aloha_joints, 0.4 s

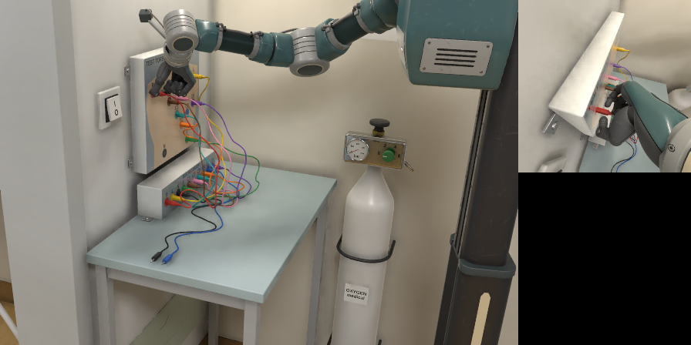R joints 48 36 -47 88 15 -107 141, 636 -297 303, 50 -1 -87, -25 -96 -13, 10, tips 16 29 106, 17 66 108, 7 43 70, -10 40 61, -22 40 55. Torso joints 903. Base. Camera 223 1074 656, 11 -93 -36, -99 -13 4
[0.844, 0.632, -0.816, 1.529, 0.264, -1.860, 2.456, 0.10, 0.016, 0.029, 0.106, 0.017, 0.066, 0.108, 0.007, 0.043, 0.070, -0.010, 0.040, 0.061, -0.022, 0.040, 0.055, 0.903, 0.000, 0.000, 0.000]

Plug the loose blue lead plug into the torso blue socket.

[0.833, 0.667, -0.819, 1.611, 0.289, -1.906, 2.480, 0.10, 0.016, 0.029, 0.106, 0.018, 0.065, 0.108, 0.007, 0.043, 0.074, -0.010, 0.040, 0.064, -0.021, 0.039, 0.059, 0.900, 0.000, 0.000, 0.000]
